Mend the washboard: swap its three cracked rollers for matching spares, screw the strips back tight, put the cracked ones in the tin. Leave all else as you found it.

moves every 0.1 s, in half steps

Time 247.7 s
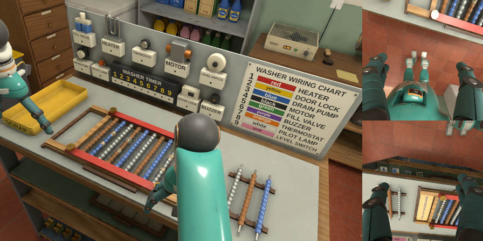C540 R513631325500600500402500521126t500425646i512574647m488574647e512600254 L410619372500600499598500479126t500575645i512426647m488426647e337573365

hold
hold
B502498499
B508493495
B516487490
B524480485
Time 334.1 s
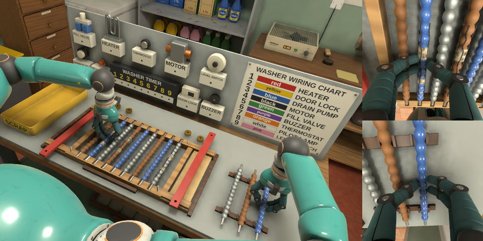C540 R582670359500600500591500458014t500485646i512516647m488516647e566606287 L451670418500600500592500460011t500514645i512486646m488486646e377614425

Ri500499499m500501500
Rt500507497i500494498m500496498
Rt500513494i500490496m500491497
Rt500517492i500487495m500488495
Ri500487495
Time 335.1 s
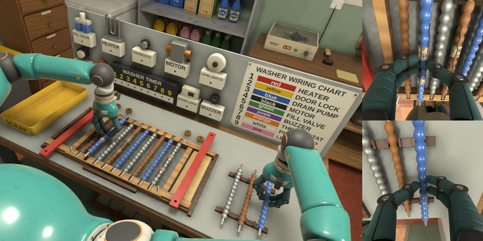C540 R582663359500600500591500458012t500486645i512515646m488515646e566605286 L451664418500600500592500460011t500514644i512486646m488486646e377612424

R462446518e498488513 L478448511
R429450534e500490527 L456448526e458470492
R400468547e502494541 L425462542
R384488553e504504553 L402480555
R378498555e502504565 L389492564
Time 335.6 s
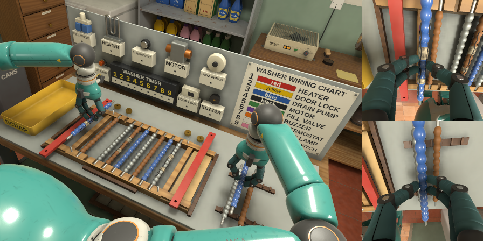C540 R559654370500600500591500458012t500486645i512515646m488515646e566603295 L433655428500600500592500460011t500514644i512486646m488486646e362606421

R378500555500500500500e500510578 L386498567
R379500557e494504586 L383500567
R379502557 L383500567
R378500555 L383500567
R378498555 L383500567
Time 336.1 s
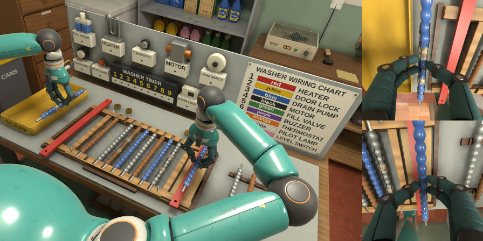C540 R526654385500600500591499458012t500486645i512515646m488515646e564605318 L402654446500600499592499460011t500514644i512486646m488486646e338606411

R378498555 L384500565
R378500555 L390502563
R378500555e440494604 L412506551
R378500555e431492597 L438510536
R379500554e422496593 L469506517
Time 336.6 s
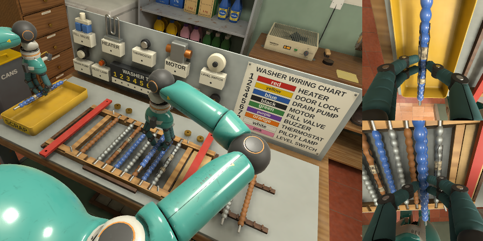C540 R493654400500600499591499458012t500486645i512515646m488515646e549605346 L378656459500600499592500460011t500514644i512486646m488486646e329606404

R378500555e413496588 L490500506t500488495i500512495m500511496e497496497
R379500554 L500500500e501490499
R378496555 Le500490497
R381512552
R388516552
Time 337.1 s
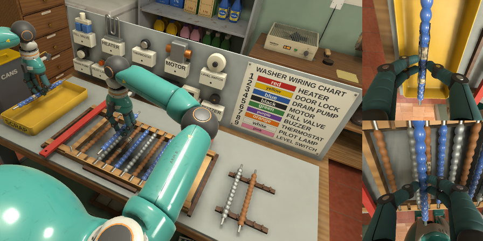C540 R461655414501600499591499458011t500486645i512515646m488515646e522605368 L378656459500600500592500460011t500514645i512486646m488486646e328605404

R420532536
R455542519
R484530506
R497510503
hold
hold
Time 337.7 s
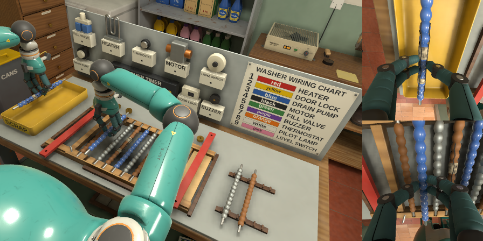C540 R452662418500600500591500458011t500486645i512515646m488515646e511608373 L378656459500600500592500460011t500514645i512486646m488486646e329605404

R499512499 L500514497
R497526500 L500528494
R497528500 L500534497
R499522501 L499536499500498500500
R500518500 L500538500
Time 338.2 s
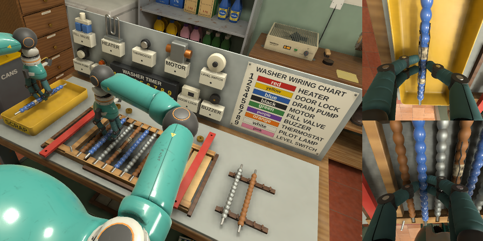C540 R452667419500600500591500458011t500486645i512515646m488515646e511611373 L378663458500600500592500460011t500514645i512486646m488486646e328607403

R500518500 L500538500
R500510500500502500500 L500536500
Rt500514494m500488495 L500532500
L500520500
hold
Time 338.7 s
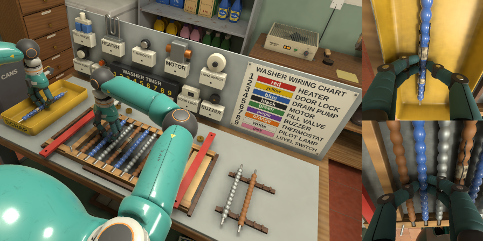C540 R452669419500600500590500457011t500486645i512514646m488515646e511612374 L378672458500600500592500461011t500514645i512486646m488486646e327609404

hold
hold
Rt500507497i500493497m500494498 Lt500494498i500506498m500505498
Rt500500499i500499500m500499500 L501498501t500499500i500501500m500501500
Rt500499500i500502500m500502500 Lt500501500i500498500m500498500
R500498500t500499500 L500494500t500502500i500497500m500497500
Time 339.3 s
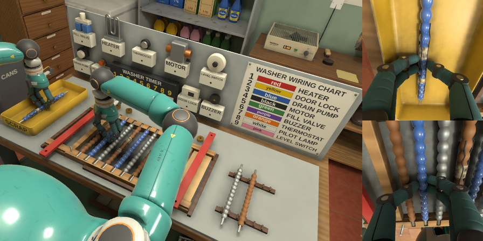C540 R452669418501600500590500457013t500484645i512515646m488515646e511612374 L378671458500600500592500461013t500516645i512485647m488485646e327609404

R500480500 L500478500
R501460499 L501460499t500499500i500501500m500502500
R510446496t500493500i500507500m500506500 L506446495t500499500i500501500m500502500
R523446490t500492500 L515442490t500500501m500501500
R560456474 L545452476t500501500
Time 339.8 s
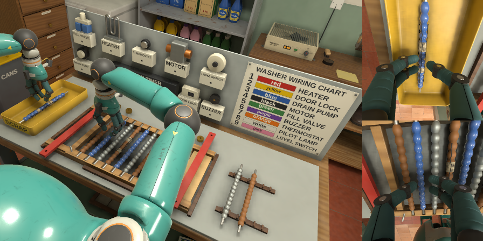C540 R454659417500600500590500457024t500479645i512521646m488520646e513607372 L379661457500600500592500461014t500516645i512484646m488485646e328607403

R592472459 L580466458m500499501
R613488450e605488444 L604482445
R618496446e606492433 L611492439
R619500445 L613498437
R619502445 L614502439
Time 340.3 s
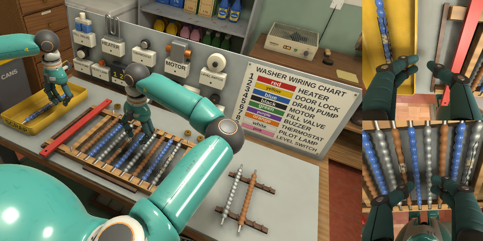C540 R479655406500600500590500457029t500476645i512523646m488522646e539605357 L402656445500600500592500461015t500517645i512484646m488484647e339606412

R618500446 L615500440
R618500446 L616500437500502500500e587502538
R619500445 L613500437e596496535
R619498445 L613500437e600494529
R618500446 L614500439
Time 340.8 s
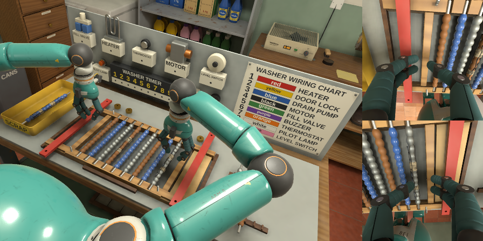C540 R514655389500600500590500457030t500476645i512523647m488522646e559606331 L436656427499600501592501460015t500517645i512484646m488484647e363607422

R618500446499498499500 L614500439
R618500446 L613506440
R618500446 L605512444
R618500446500500500500e511488404 L578526458
R618500446e505488412 L547534474
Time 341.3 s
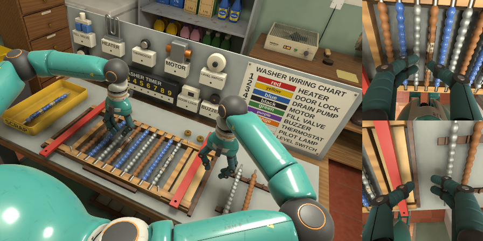C540 R546655375500600500591500458030t500476645i512523647m488522646e566605304 L464659412499600500592501460015t500517645i512484646m488484647e391608423

R615504446e500492425 L520526490
R608512450e498494438
R579526462
R549534477
R522526491
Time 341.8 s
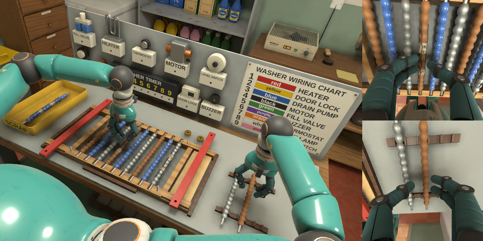C540 R570660364500600500591500458030t500476645i512523647m488523646e566604289 L467662411500600500592500460015t500517645i512484646m488484647e394610423

hold
R500500500
hold
R500502500 L500502500
R501512504 L500518500
R501524507 L500534500
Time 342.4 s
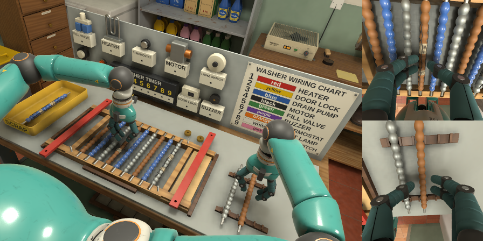C540 R571662363500600500591500458030t500476645i512523647m488523646e566604289 L467663411500600500592500460015t500517645i512484646m488484647e393610423

R501530507 L500540500
R500528503500498500500 L500536500t500496500i500504500m500505500
R500526500 L500522500
R500524500t500503500i500496500m500497500 L500510500t500501500i500499500m500501500
R500518500t500511500i500488500m500489500 Lt500495498i500504498m500505498
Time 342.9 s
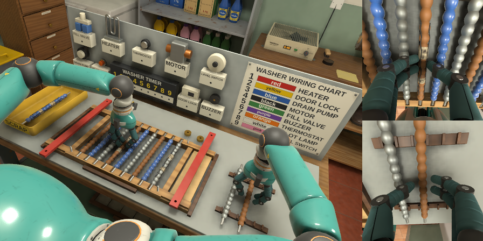C540 R571669364500600500591500459029t500477645i512523646m488522646e567606290 L467670411500600501592500460013t500516646i512486647m488486647e393614424

Rt500511500 L500510500t500489495i500508497m500509496
Rt500503499i500497499m500498499 Lt500485493i500511496m500512495
Rt500507497i500494497m500495498 Li500511496
Rt500514494i500490496m500490496
Rt500514494i500489496m500489496
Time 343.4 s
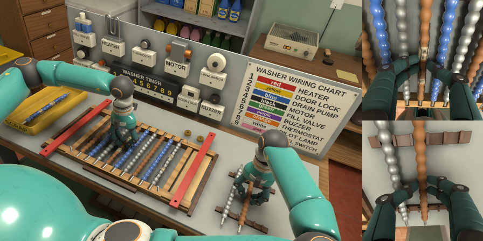C540 R571670364500600500591500459012t500485644i512515646m488515646e567606290 L467670411500600501592501460010t500514644i512486646m488487646e394614424

Rt500514494i500489496m500489496
hold
R501498501 L500504500
R501482501 L500492500
R499464501 L500476500
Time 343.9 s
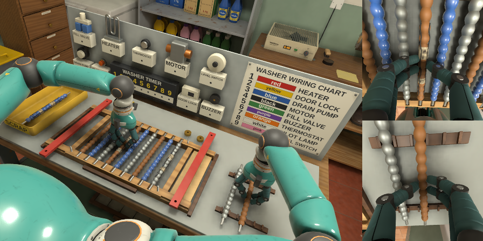C540 R571669364500600500591500459012t500486644i512514646m488514646e567606290 L467669411499600501592501460011t500514644i512486646m488486646e394614424

R497452500 L500462500499500499500
R491448502 L497456500
R465448515 L483450507
R434452532 L462448520
R404468545e500494554 L434460537
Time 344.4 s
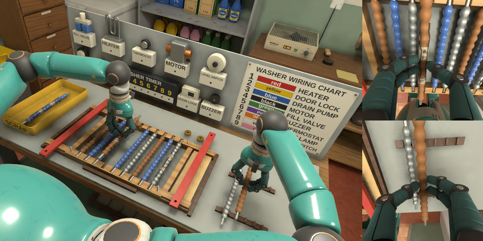C540 R564656367500600500591500459012t500486644i512514646m488514646e566604294 L463658413500600500592500460011t500514644i512486646m488486646e390608423

R385486554 L411476550e408488502
R378498555 L396492558e393494497
R376500554 L390498560e392498489
R376498556 L389500561e392500481
R376500556 L389500561
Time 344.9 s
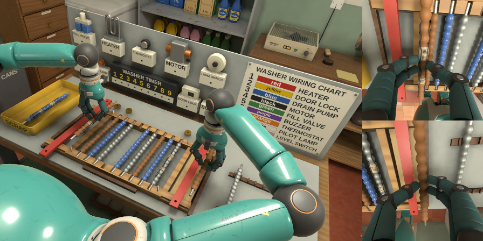C540 R532654382500600500591499459012t500486644i512514646m488514646e564605316 L436654428500600500592500460011t500514644i512486646m488486646e362606421

R378502555501502501500 L387500563
R378500555 L387500563
R378500555e443496607 L389500561
R378500555e432492604 L389500561
R378500555 L390500560e437492459
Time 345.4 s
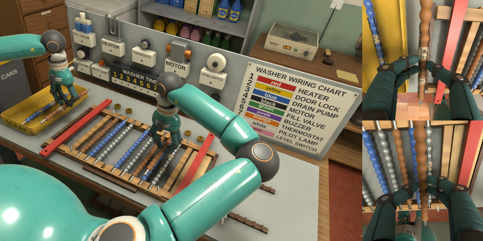C540 R499654397500600500591500458012t500486644i512514646m488514646e550605344 L406654444500600500592500460011t500514644i512486646m488486646e339607412

R378502555 L396502558501498501500
R379506554 L418506546
R388520549 L443512532
R420532536 L472506517
R455542521 L491502505
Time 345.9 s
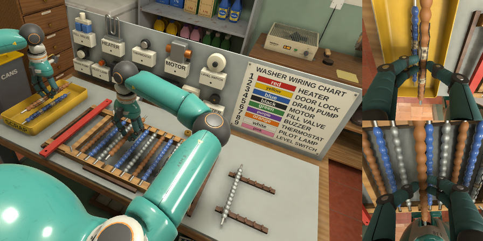C540 R470658410500600500591500458012t500486644i512514646m488514646e528606365 L386656455500600500592500461011t500514644i512486646m488486646e331606406

R483530507
hold
hold
hold
R500514500 L500514500
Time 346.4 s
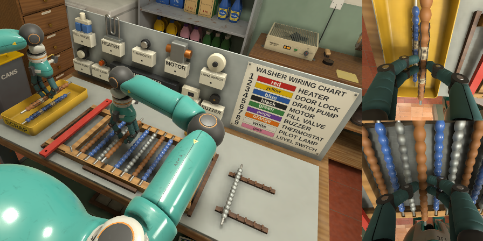C540 R467662411500600500591500458012t500486644i512514646m488514646e526608366 L386656455500600500592500461011t500514644i512486646m488486646e331606406

R500526500 L500530500
R500528500 L500540500
R500522500 L500538500
R500520500 L500538500
R500516500 L500534500
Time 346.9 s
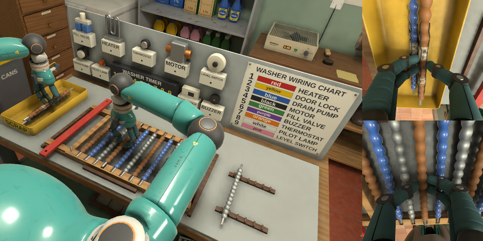C540 R467668411500600500591500458012t500486644i512514646m488514646e527612367 L386664455499600500592501461011t500514644i512486646m488486646e330608406

R500510500 L500522500
hold
hold
hold
Rt500507497i500494498m500494498 L501498501t500494498i500506498m500506498
R500500500t500501500i500500501m500500501 Lt500499500i500501500m500501500
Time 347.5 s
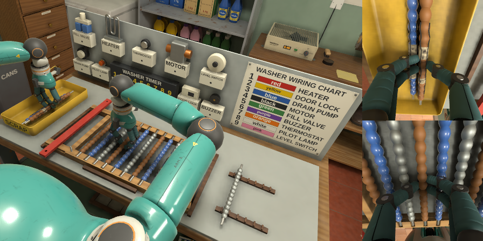C540 R467669411500600500591500458012t500485644i512514646m488514646e527612367 L386668455500600500592500461011t500514645i512486646m488486646e330609406

Rt500499500i500501500m500501500 L500498500t500501500i500498500m500498500
R500498500 L500494500t500502500i500497500m500497500
R501480499 L500478500
R503460500 L503460497t500500501i500500501m500499500
R509446498t500494500i500507500m500506500 L518450490i500501500
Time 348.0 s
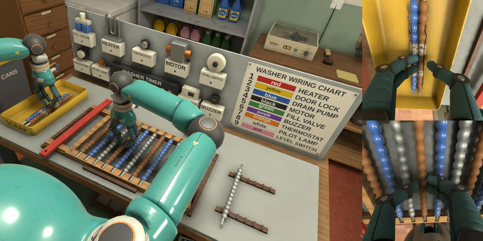C540 R467666411500600500591500458014t500484645i512515646m488515646e527610366 L386665455500600500592500461016t500517645i512484646m488484647e330608406

R520448490t500493500 L538452480t500500501i500501500
R555458475t500493501m500506501 L570468464500502500500t500501500e533490522
R589472461 L599484449e546494531
R609486451 L614494442
R616494447m500501500 L617498439
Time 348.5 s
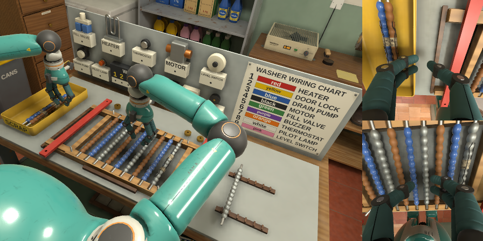C540 R484655404500600501591500458029t500476645i512522646m488522647e541606355 L407656445500600501592501460016t500517646i512484647m488484647e340607412

R618500446m500501500e582496411 L615500440
R617502445 L615500440
R617500445 L614500439e594496534
R618500446 L615498440
R618500446 L615500440
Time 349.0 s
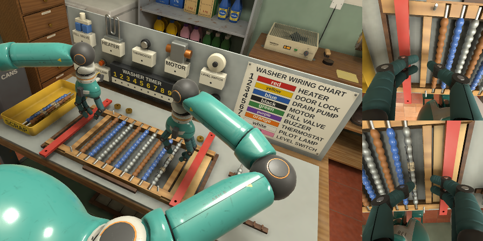C540 R516655389500600501591501458029t500476645i512522646m488523647e560606329 L438656429500600501592501460016t500517646i512484647m488484647e364607422

R618502446 L615502440
R618500446499500499500 L615500440499500499500
R615502446 L615500440
R614504447e509490411 L615500440
R606512451e505492421 L614500442
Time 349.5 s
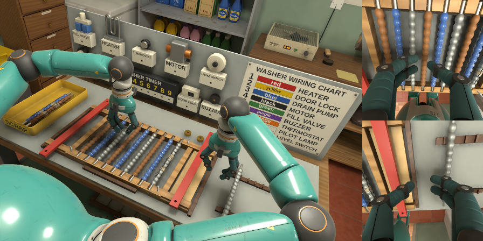C540 R547656374500600500591500458029t500476645i512522646m488523647e566605303 L469656413500600500592500460016t500517646i512484647m488484647e396607422

R580524464e502498445 L615500440
R548534479e500500470 L615500440
R520526490 L612506443
L605512447
R500500500 L579526459
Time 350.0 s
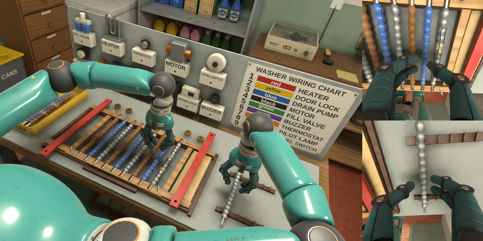C540 R559661369500600500591500458029t500476645i512522646m488523647e567605295 L499657397499600500592501460016t500517646i512484647m488484647e426607409

L547534474
L519526491
hold
L500500500
hold
